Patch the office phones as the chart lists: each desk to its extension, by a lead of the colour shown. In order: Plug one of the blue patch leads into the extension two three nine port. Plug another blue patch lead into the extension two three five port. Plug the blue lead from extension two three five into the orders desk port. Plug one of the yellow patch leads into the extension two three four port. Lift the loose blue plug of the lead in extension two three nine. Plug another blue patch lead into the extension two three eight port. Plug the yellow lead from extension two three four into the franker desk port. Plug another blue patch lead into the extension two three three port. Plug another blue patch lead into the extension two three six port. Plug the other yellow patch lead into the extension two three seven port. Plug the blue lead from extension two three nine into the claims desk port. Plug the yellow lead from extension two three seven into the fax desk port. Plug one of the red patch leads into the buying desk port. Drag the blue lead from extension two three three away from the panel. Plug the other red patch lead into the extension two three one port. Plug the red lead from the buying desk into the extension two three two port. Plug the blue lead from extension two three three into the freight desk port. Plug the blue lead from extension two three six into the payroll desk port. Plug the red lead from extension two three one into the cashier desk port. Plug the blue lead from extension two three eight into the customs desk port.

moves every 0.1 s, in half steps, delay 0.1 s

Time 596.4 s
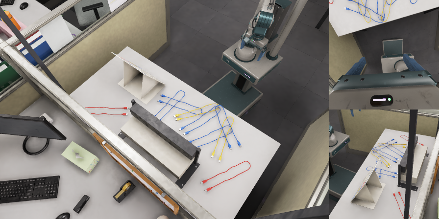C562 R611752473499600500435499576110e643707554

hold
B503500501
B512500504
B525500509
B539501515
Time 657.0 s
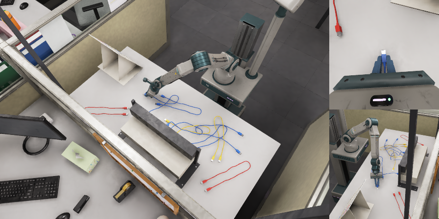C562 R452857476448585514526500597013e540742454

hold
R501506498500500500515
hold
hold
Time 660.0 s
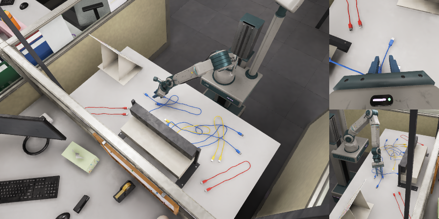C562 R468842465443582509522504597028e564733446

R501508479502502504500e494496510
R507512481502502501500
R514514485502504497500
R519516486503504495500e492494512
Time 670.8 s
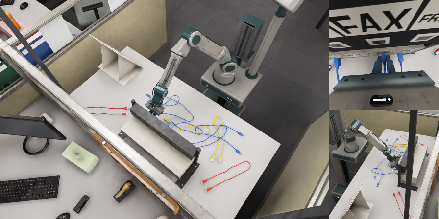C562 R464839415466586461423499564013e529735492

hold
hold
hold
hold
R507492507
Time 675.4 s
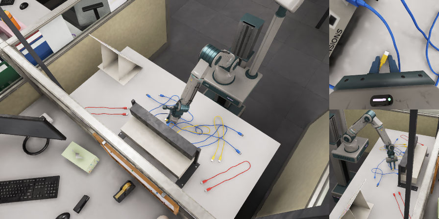C562 R491858421457590503509501600013e552732455

hold
hold
hold
R502480504
R506454506
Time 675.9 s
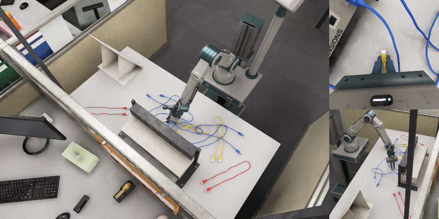C562 R491858421458590504509500600013e552732455

R506426509
R508412510
R510404511
R510402511
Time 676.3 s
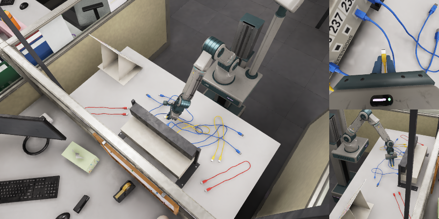C562 R492845423457590503509501600013e556725463

R507402514501496498500
R502406515501492498500
R489420517500482500500
R476438518500472500500
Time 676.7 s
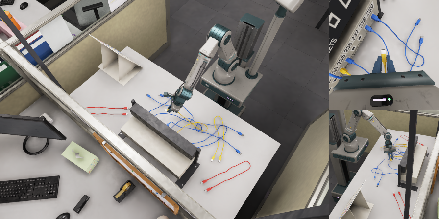C562 R493825426458591503507500600013e564716476

R468460520500466500500
R465474521499464502500
R465484518499462502500
R466486516500462500500
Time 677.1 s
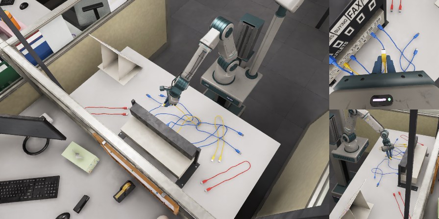C562 R488815430458591493485500599013e567713484

R465488518500462500500
R465488518500462500500e475504539
R465488518499462502500
R465490518500462500500
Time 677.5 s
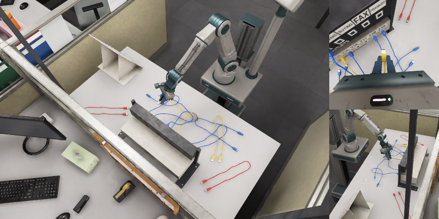C562 R481812433462591482459500591013e563714491

R467492515500462500500
R464490512500464500500
R461492506500466500500
R457496496500470500500
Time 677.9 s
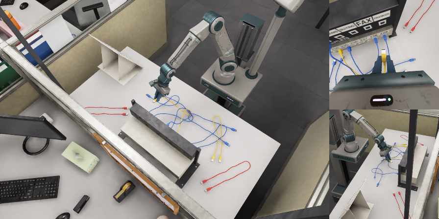C562 R474811437467591473437500577013e556716499

R452506482500476500500
R449510468499484502500
R455512462499492502500
R468512465
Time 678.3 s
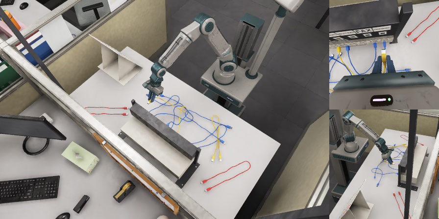C562 R466811435473591468425500566013e545722501

R484506480
R495502492
hold
hold
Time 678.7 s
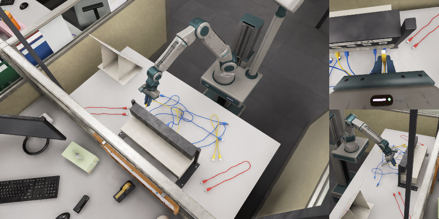C562 R460813429473591467423500564013e540725498

hold
R493498496503500499500
R488494492
R487496487
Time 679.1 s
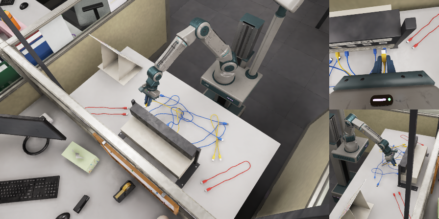C562 R460813429473591468423500564013e540725498

R489498488
R490500489
R492500490
R494500491
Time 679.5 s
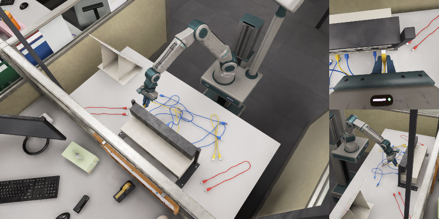C562 R457812426473591468423499564013e538727496

R494498491
R492498490
R490500489500500500500
R489500488
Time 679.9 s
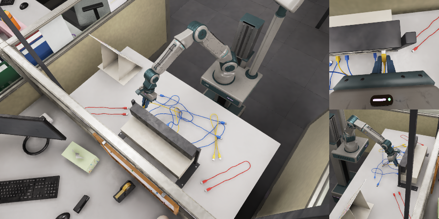C562 R456812425473591469423500564013e537728494

R489500488
R485502486
R485502483
hold
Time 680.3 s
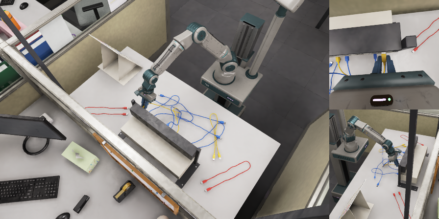C562 R455812424474592470423500564013e535729493

R491502492
R495502497
R499500502
R501500503
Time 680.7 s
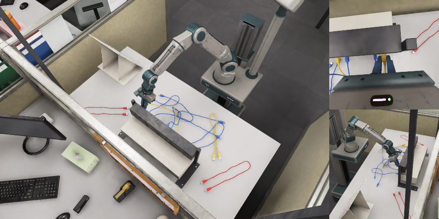C562 R455812423474592469423500564013e535730493

hold
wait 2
R501500503
R501500503500500500515
hold
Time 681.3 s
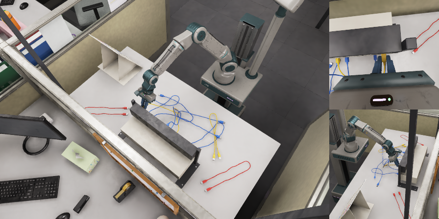C562 R455812423473591469423499564013e536729493

hold
hold
hold
R501500498
R507492504
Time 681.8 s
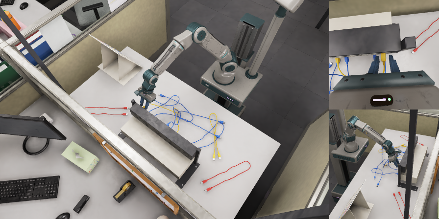C562 R455812424473591469423499564028e536729494

R519478519
R534466532
R553462536500502500500
R571474519500506500500e565456520
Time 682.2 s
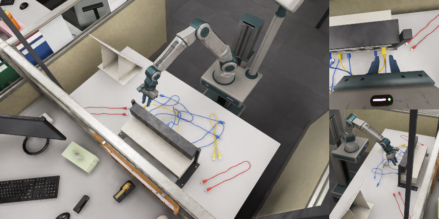C562 R459808428473591469424499565028e540725496

R586496496499512502500
R596516476499516502500
R598524465498518503500
R599524464496518502500
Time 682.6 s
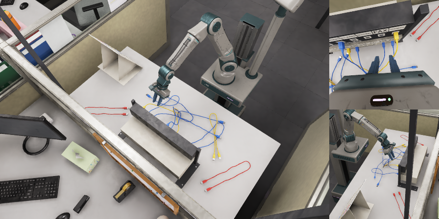C562 R477807426469590470430499571028e554717497

R598522465496518502500
R595524463499518502500
R594528458499518502500
R586534451498518503500
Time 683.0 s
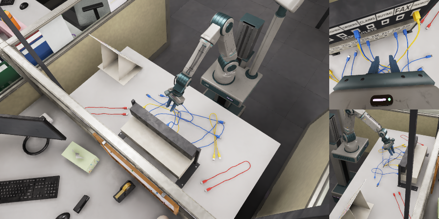C562 R497812418463589472439499580028e567712490

R579540444498520503500
R570546435498520503500
R558552428498520503500
R544556424498520503500
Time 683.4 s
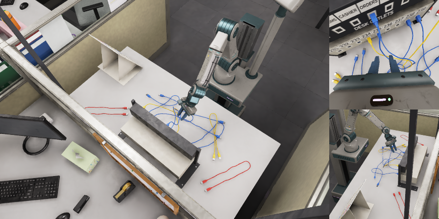C562 R511819408458587476449499586028e573712480

R531558418496520502500e486538410
R522560417496518502500e483546408
R515562417498518503500
R508566424498514503500
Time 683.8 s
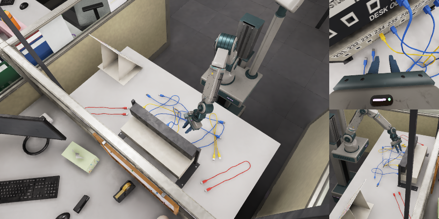C562 R519833389453586481462500593028e571720462

R499570435498510503500
R488564452499506502500
R484552469
R487534482
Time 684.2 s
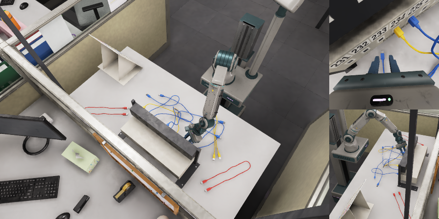C562 R519845378450585484468500595028e569731445

hold
R498502499
hold
hold
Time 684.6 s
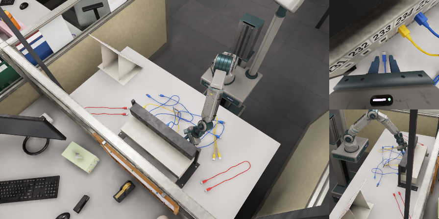C562 R517850375450585484469500595028e568735441

hold
R500510500
R498522499
R498530499
R498528499500502500500
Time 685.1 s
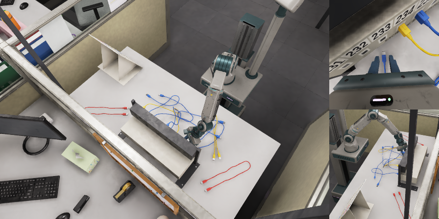C562 R517851376450585483468500595028e568736440

R498526499
R498524499
R500516500
hold
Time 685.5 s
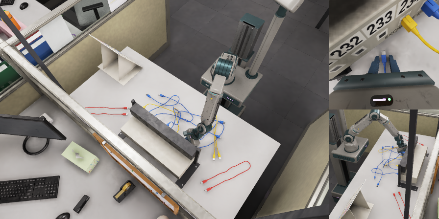C562 R516857375450585484469500595028e568739437

hold
hold
R500500500500500500472
hold
hold
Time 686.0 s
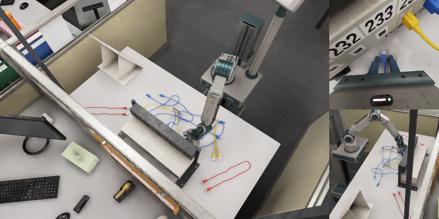C562 R517858375450585484469500595028e568740436

hold
R502496501
R508480510e499484516
R516462520
R524440532500498500500
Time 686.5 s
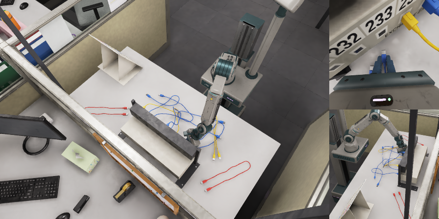C562 R517857376450585484469500595013e568738437

R531428541500496500500
R529430544500484500500
R521442542500474500500
R512460534500466500500
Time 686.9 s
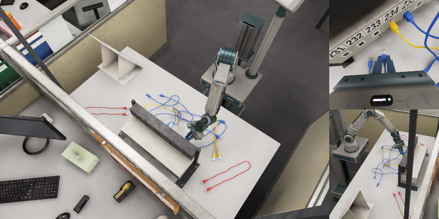C562 R523843383450585481465500593013e573727449

R504474527500464500500
R500486522500464500500
R497490519500464500500
R491492511500466500500
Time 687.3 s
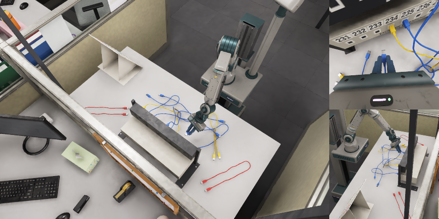C562 R524837389456585469443500582013e574720460

R486496500500468500500
R473504483500476500500
R463510469500482500500
R460514462
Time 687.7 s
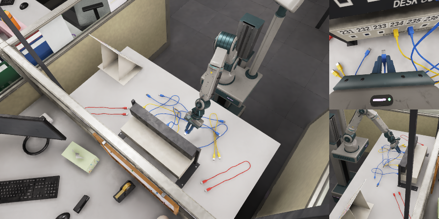C562 R521836389464585461426500567013e569719463

R467512467
R482506479
hold
hold
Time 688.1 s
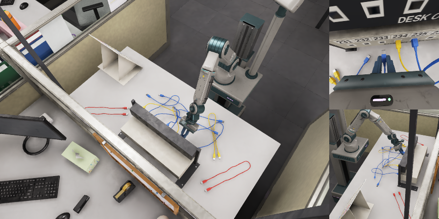C562 R515839383466585460423500564013e561724461

R500500500
hold
hold
hold
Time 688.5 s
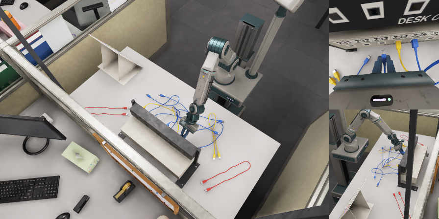C562 R515839383466585460424500564013e561724461

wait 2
R495496492
R493494486501498498500
R489496481
R486500481
